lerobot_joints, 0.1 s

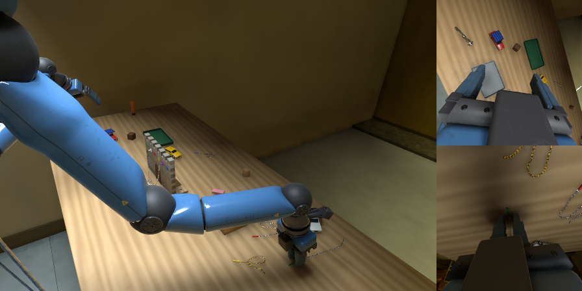R joints 57 26 67 4 -81 162, 394 -676 823, 17 -14 -98, 64 77 0, 18. L joints 0 17 113 0 -91 28, 631 217 1043, 64 0 -77, 36 -88 30, 94. Torso joints 708. Base. Camera -188 -654 1455, 82 30 -48, 36 -93 2
{"right_j1.pos": 57.2, "right_j2.pos": 25.7, "right_j3.pos": 67.4, "right_j4.pos": 3.8, "right_j5.pos": -80.9, "right_j6.pos": 162.1, "right_grip.pos": 19, "left_j1.pos": 0.1, "left_j2.pos": 17.2, "left_j3.pos": 113.3, "left_j4.pos": -0.1, "left_j5.pos": -90.7, "left_j6.pos": 27.7, "left_grip.pos": 100, "t1.pos": 708.1, "forward.pos": 0.0, "left.pos": 0.0, "turn_left.pos": 0.0}

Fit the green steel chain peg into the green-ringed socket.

{"right_j1.pos": 56.3, "right_j2.pos": 32.0, "right_j3.pos": 57.4, "right_j4.pos": 1.6, "right_j5.pos": -84.8, "right_j6.pos": 163.2, "right_grip.pos": 19, "left_j1.pos": 0.2, "left_j2.pos": 17.2, "left_j3.pos": 113.3, "left_j4.pos": -0.1, "left_j5.pos": -90.7, "left_j6.pos": 27.6, "left_grip.pos": 100, "t1.pos": 708.1, "forward.pos": 0.0, "left.pos": -0.1, "turn_left.pos": 0.0}
